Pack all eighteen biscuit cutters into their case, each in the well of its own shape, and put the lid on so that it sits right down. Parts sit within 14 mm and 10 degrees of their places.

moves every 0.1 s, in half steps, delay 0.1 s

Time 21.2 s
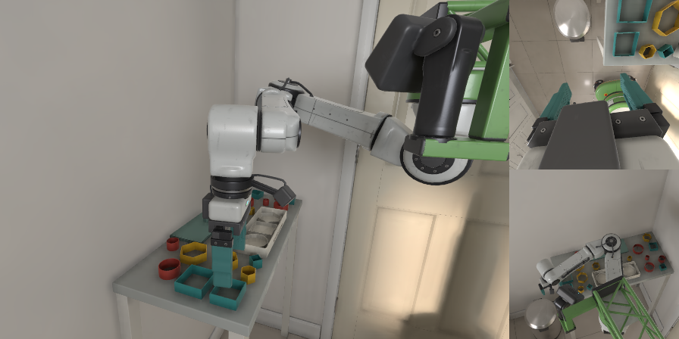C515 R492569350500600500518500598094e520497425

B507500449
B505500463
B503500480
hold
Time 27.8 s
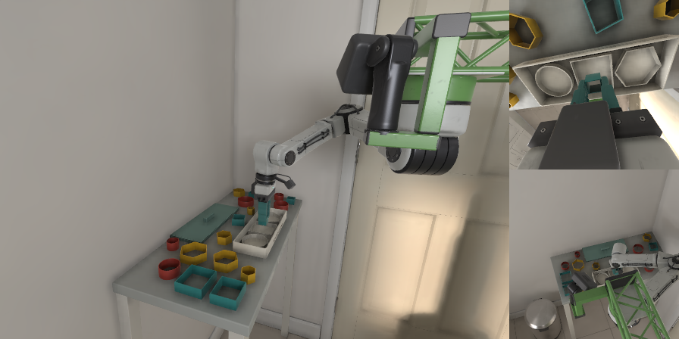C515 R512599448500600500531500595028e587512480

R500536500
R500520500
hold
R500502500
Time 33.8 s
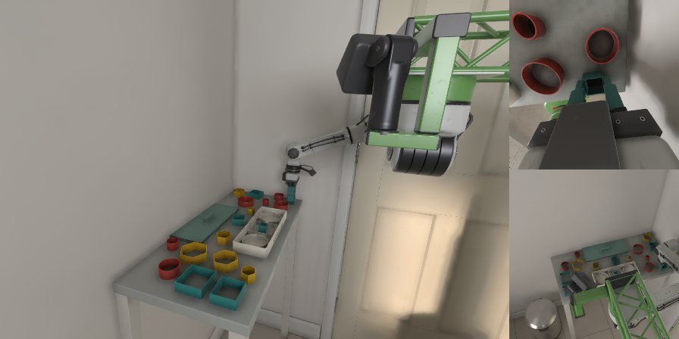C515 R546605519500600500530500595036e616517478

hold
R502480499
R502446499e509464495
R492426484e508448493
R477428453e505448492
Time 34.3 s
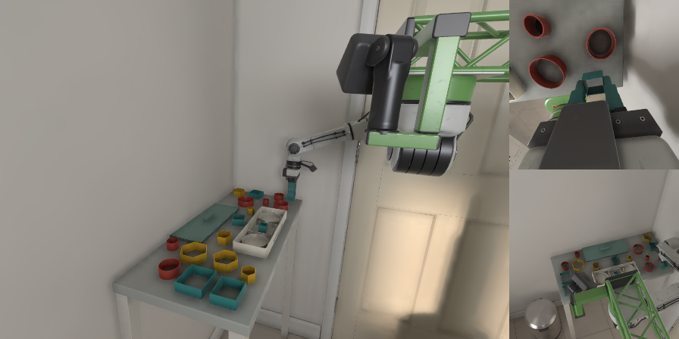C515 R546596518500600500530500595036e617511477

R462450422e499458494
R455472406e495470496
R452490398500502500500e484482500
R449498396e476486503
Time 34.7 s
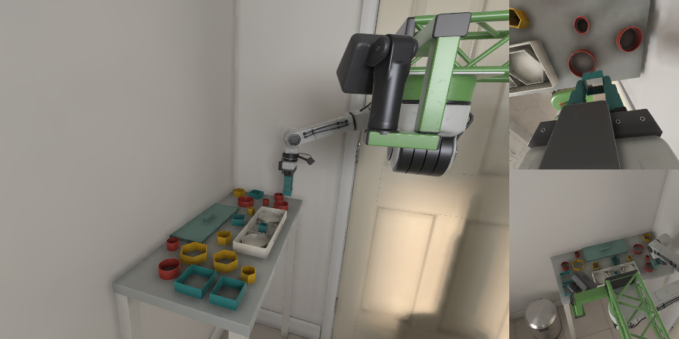C515 R538589503500600500530500595036e616505476

R450500395e468490505
R451500396e462494507
R451500396e457496507
R449500396e449498508
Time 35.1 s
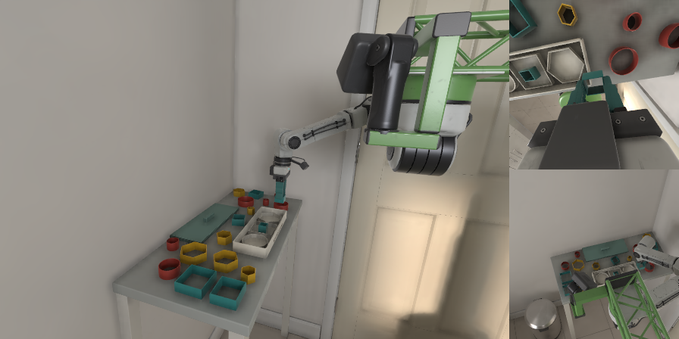C515 R528589481500600501531499595036e610502477

R449500396e441500507
R451500396e436504506
R456504405e435508504
R462510418e438510502
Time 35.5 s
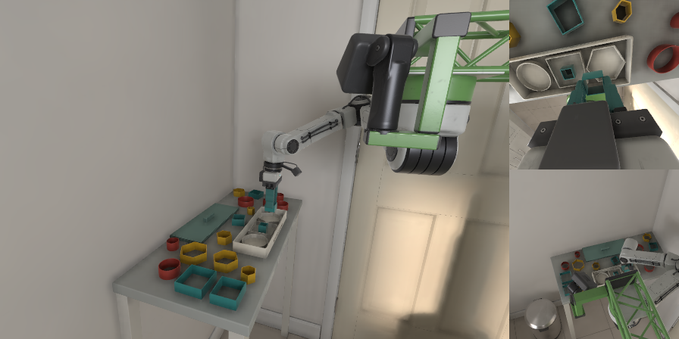C515 R517590459500600501531499595036e598502479

R471516440e449512501
R483522464
R491520482
R496514493498500501500
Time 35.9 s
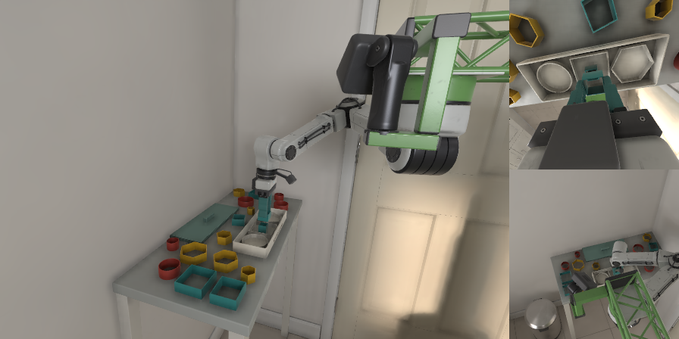C515 R512593448500600501531499595036e587505479

R500506500
hold
hold
hold
R500506500
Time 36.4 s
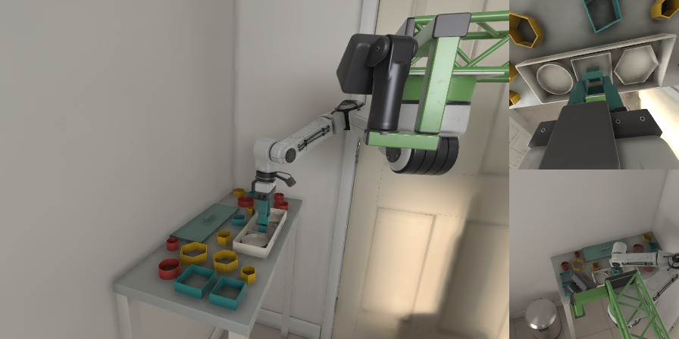C515 R512595448500600500531500595036e587507479

R500516500
R500534500
R500546500
R499536498
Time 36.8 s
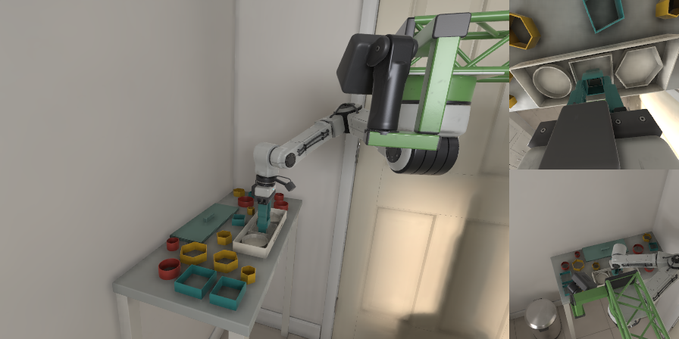C515 R512600448500600500531500595036e586510480

R499520498
R500508500
hold
hold
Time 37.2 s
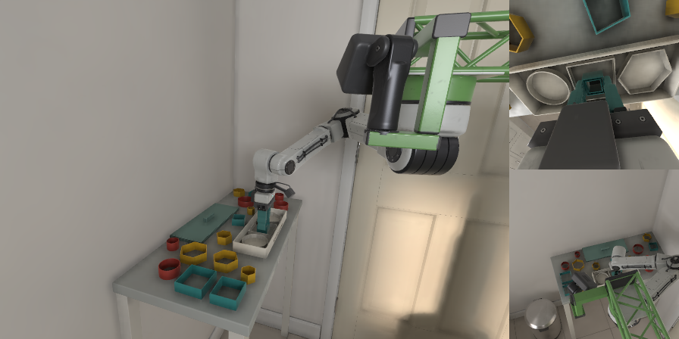C515 R512604448500600500531500595036e585514480

R500500500500500500522
hold
hold
hold
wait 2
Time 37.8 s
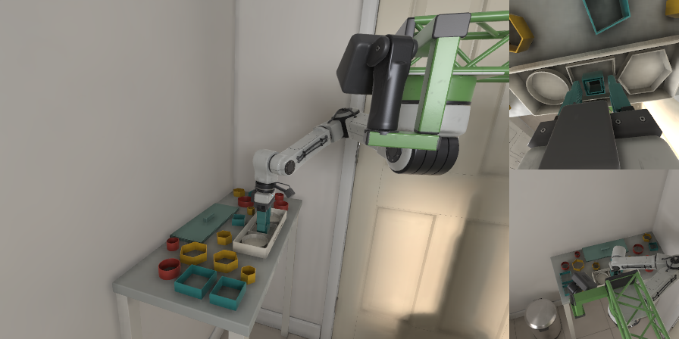C515 R512604448500600500531500595055e585514480

R502494499
R502476499
R495456503e500464496
R473454521500494500500
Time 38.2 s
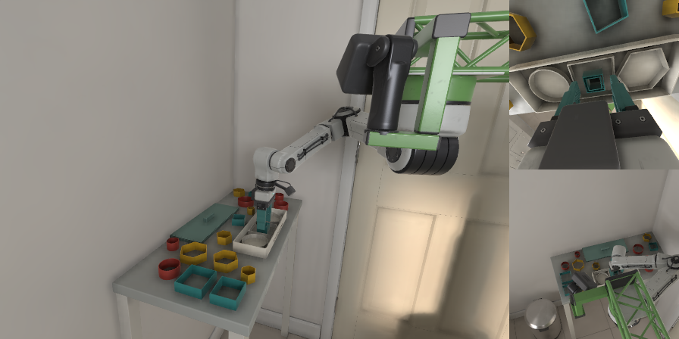C515 R512601448500600500531500595058e586513480

R448464538500488500500
R433480548499482498500
R430494550500480500500
R431506549500478500500e449514493
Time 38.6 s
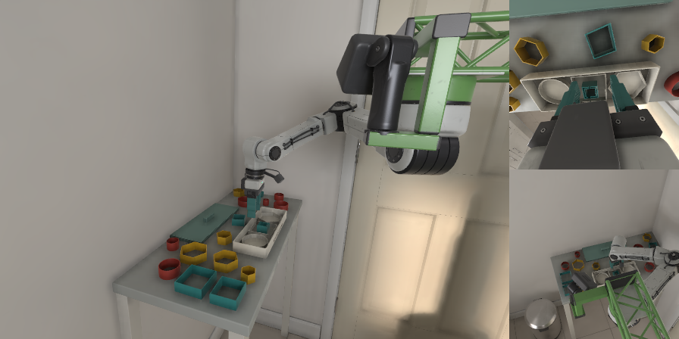C515 R499595457500600499520501598058e578509479

R441512545502478499500e451514492
R459518532503482501500e464516494
R477522516501490502500
R490516506501494502500
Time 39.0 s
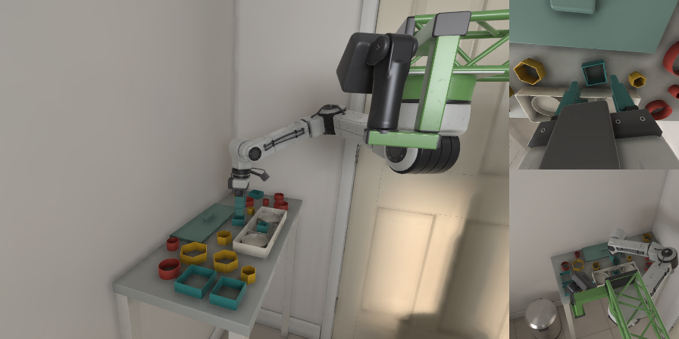C515 R490598464500600500508500600058e571512478

R497508502
R501504502500500500500
hold
hold
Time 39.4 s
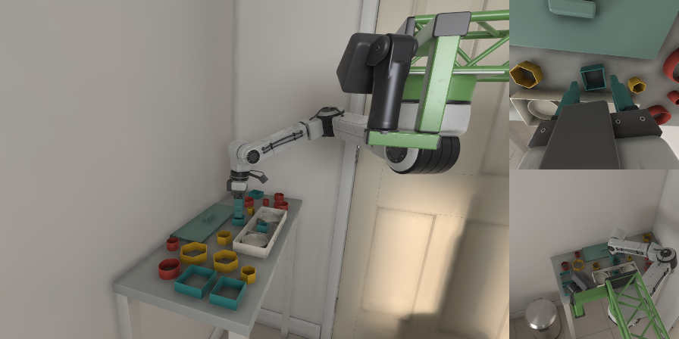C515 R489600464500600500507500600058e570514478

hold
R500516500
R500532500
R502532499
R500516500
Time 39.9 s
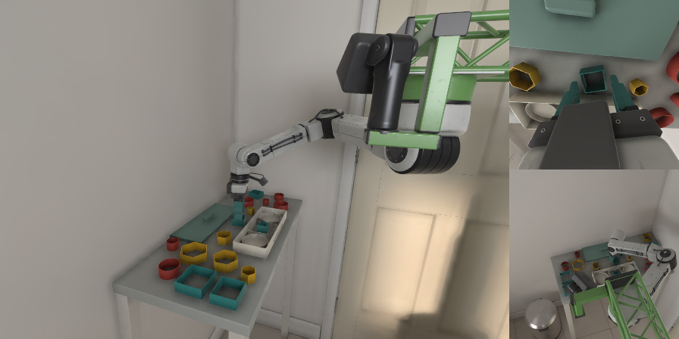C515 R489604464500600500507500600058e569517478

R500506500
hold
hold
hold
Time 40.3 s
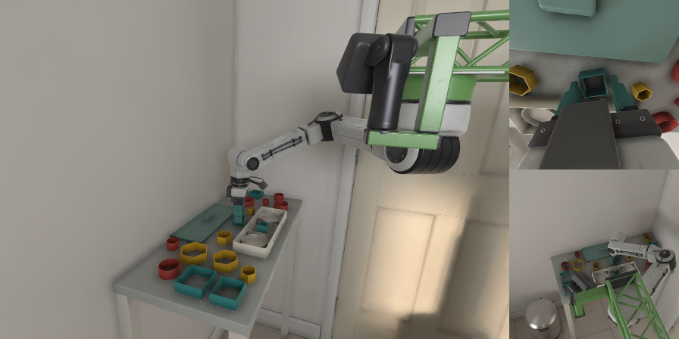C515 R489605464500600500507500600058e569518478

R500500500500500500484
hold
hold
R502498499
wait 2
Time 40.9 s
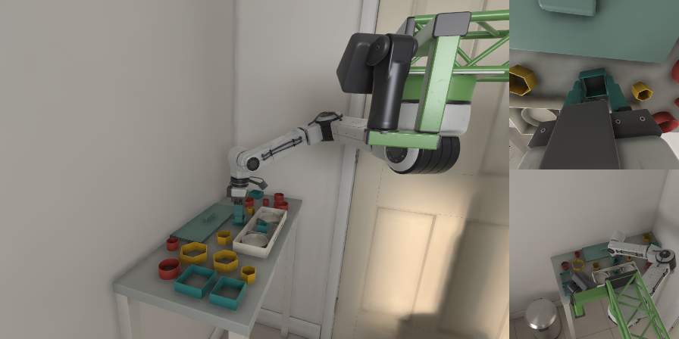C515 R489605464500600500507500600046e569518478

R500480500
R500446500e506460499
R513426490500504500500
R536428474500510500500
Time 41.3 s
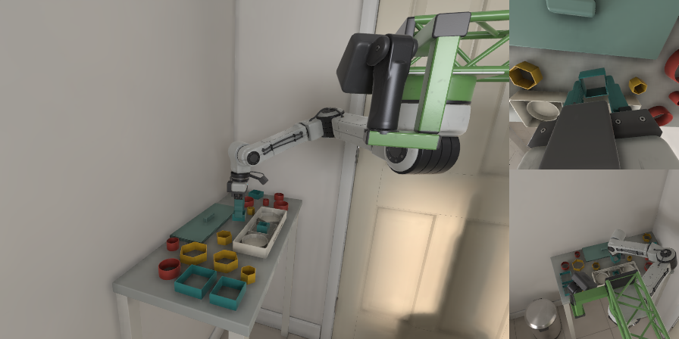C515 R490598464500600500507500600045e570514478

R559450458500516500500
R574474448500520500500e557468505
R576496445499520498500e551478504
R569508449499522498500e544488504
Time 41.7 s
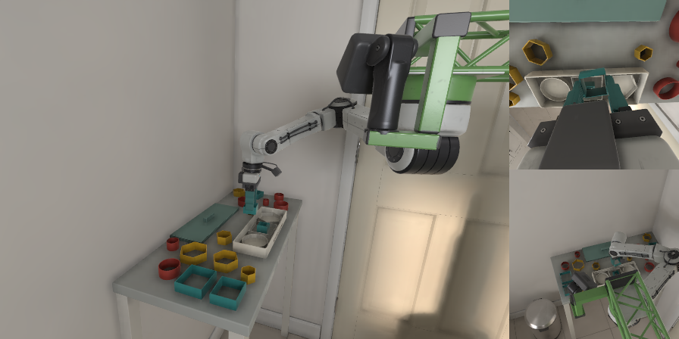C515 R502590455500600500519500598045e579505478

R553518461499520498500e531504505
R532522476498514501500e518510503
R514522489498508501500
R507514496
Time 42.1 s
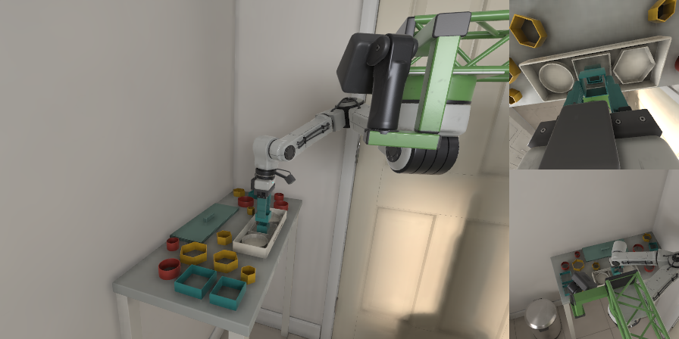C515 R512593448500600500531500595045e586505479

R502506499
hold
hold
hold
R500506500
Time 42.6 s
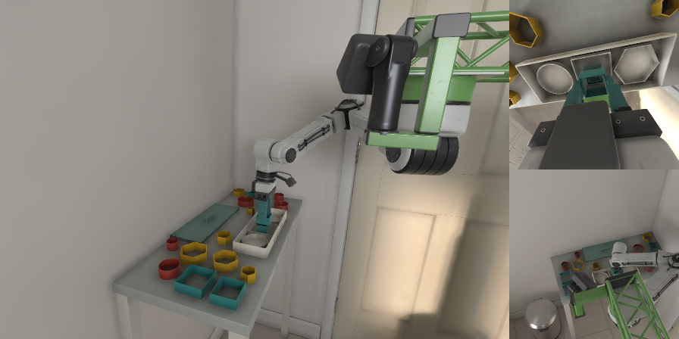C515 R512595448500600500532500595045e587506479

R498518501
R497534499
R499544498
R500536500
